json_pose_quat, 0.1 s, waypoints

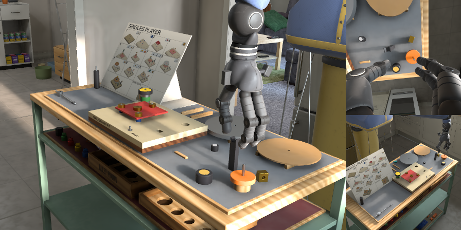R 816 197 139, -1 0 -100, 21 98 -1, 64, tips 0 -44 177, 15 43 178, -15 43 178. Base. Camera 1512 809 500, -60 -73 -33, -78 62 3
{"arm": {"position": [0.816, 0.197, 0.139], "rotation": [0.007, -0.103, -0.995, 0.002], "gripper": 0.064, "thumb": [0.000, -0.044, 0.177], "index": [0.015, 0.043, 0.178], "middle": [-0.015, 0.043, 0.178]}, "base": [0.000, 0.000, 0.000]}

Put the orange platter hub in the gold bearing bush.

{"arm": {"position": [0.821, 0.219, 0.130], "rotation": [0.003, -0.122, -0.993, -0.001]}}
